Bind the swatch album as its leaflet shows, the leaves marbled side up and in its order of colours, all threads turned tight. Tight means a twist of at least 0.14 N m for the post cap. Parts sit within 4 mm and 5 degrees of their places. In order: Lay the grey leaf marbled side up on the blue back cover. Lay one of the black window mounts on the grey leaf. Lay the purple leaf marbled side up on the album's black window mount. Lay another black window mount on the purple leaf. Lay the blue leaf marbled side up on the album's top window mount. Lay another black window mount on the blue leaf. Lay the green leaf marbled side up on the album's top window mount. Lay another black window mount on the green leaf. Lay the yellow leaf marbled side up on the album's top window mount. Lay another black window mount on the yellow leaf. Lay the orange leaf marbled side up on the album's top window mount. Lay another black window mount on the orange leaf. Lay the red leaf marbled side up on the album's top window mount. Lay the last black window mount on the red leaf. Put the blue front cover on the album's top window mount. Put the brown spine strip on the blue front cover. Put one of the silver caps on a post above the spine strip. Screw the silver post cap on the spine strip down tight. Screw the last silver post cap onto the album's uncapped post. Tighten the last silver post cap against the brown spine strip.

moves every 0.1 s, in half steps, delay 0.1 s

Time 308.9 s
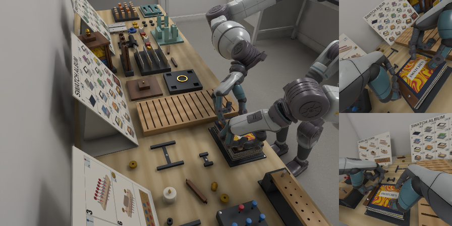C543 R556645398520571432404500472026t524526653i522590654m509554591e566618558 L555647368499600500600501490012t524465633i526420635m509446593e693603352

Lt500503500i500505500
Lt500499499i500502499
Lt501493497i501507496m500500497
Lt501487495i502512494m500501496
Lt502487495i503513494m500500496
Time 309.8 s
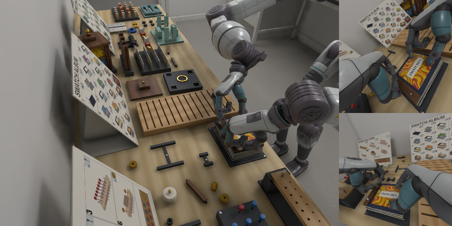C543 R556645398520571432404500472026t524526653i522590654m509554591e566618558 L555646368499600499594500467007t524462632i528424635m509446586e690601353

L496504501500580500500
L496504501500578498500m500500496e430496525
L498502502500550498500
hold
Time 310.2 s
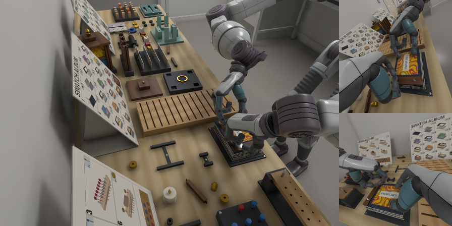C543 R556645398520571432404500472026t524526653i522590654m509554591e566618558 L554646369498600500562501422007t525463633i527425635m509446581e678601357

L498504500m500499498
hold
L498504500500506500500
L498506500498544500500
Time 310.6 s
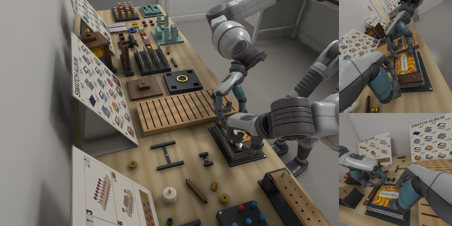C543 R556645398520571432404500472026t524526653i522590654m509554591e566618558 L554646369499600500559501420008t525463633i527425635m509445578e677601357

L498506502498582498500
L497506504498602498500e386468551
L497506504498604498500
L498504502496570497500
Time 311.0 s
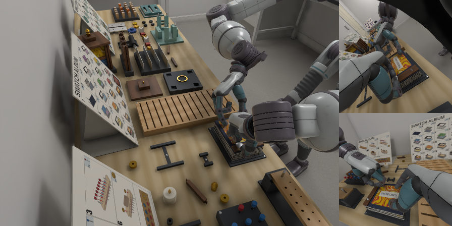C543 R556645398520571432404500472026t524526653i522590654m509554591e566618558 L554646370497600501503501400008t528464633i527425635m509445578e656596366

Lt496485493i502513493
hold
L502504498498502498500
L500506498
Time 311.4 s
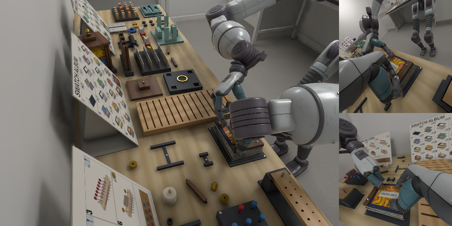C543 R556645398520571432404500472026t524526653i522590654m509554591e566618558 L554646370498600500482500402008t528463633i527425635m509445578e652595369

hold
L500506498498504498500
L500506498498536498500
L502506500498570500500
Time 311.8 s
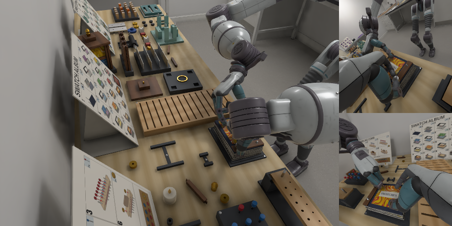C543 R556645398520571432404500472026t524526653i522590654m509554591e566618558 L555646370499600501477500403008t527463633i526425635m509445578e649594371

L500506500496556499500
L498506500496524497500
hold
hold
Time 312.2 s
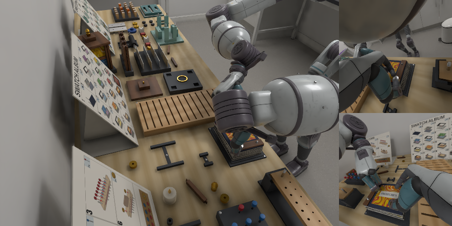C543 R556645398520571432404500472026t524526653i522590654m509554591e566618558 L555646370498600501448500415008t528463633i527425635m509445578e643591375

Lt497489495i502511494e500494498
Lt499496498i501504498
Lt500501500i500500501
L498506498i500499500e500492498
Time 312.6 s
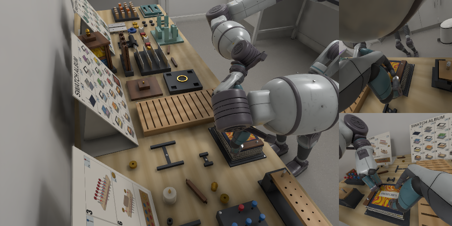C543 R556645398520571432404500472026t524526653i522590654m509554591e566618558 L555646370499600500448499415008t528463633i527425635m509445578e643590374

Lt500501500
Lt500501500i500498500
Lt500503500i500496500
Lt499507501i499491501m500501504
